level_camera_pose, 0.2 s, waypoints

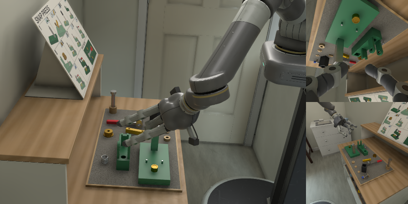R 65 591 972, -36 77 53, -87 -6 -49, 30, tips 0 -28 176, 30 125 157, 0 25 178, -30 124 157. Camera 1546, 3 46 89, 100 -7 0
R516648493464577553413494451030t500500500i500500500m500500500r500500500

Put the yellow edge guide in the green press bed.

R515642495475579555406495466031i500499501m500501499
